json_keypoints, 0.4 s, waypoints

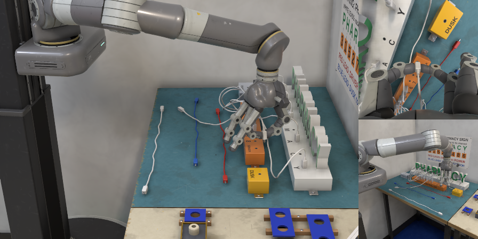R 692 -121 889, -3 -5 -100, -85 -53 5, 6, tips 0 -17 157, 30 109 170, 0 12 159, -30 98 174. Base. Camera 751 -1593 1660, -18 88 -44, 98 19 -3
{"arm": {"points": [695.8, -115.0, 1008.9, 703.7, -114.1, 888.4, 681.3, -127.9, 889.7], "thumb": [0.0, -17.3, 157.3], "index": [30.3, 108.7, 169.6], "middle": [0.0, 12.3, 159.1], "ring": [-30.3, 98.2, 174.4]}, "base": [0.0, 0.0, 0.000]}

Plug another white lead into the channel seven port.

{"arm": {"points": [677.9, -62.8, 1011.4, 665.0, -39.8, 893.9, 649.1, -51.9, 895.0], "thumb": [0.0, -1.4, 147.9], "index": [30.3, 102.4, 173.3], "middle": [0.0, -12.3, 143.3], "ring": [-30.3, 95.5, 176.2]}, "base": [0.0, 0.0, -0.001]}
